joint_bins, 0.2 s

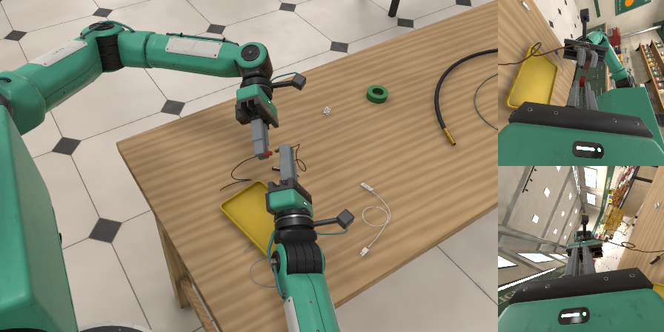R joints 63 35 -83 110 -102 -20 -129, 571 70 182, 34 89 32, 51 11 -85, 9. L joints 70 49 -70 98 145 -69 -12, 537 108 164, -34 -89 -31, -51 -11 85, 9. Torso joints 571. Camera 259 -420 789, 29 60 -75, 91 -42 1

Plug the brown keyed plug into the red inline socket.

128 128 128 128 128 128 128 0 128 128 128 128 128 128 128 0 128
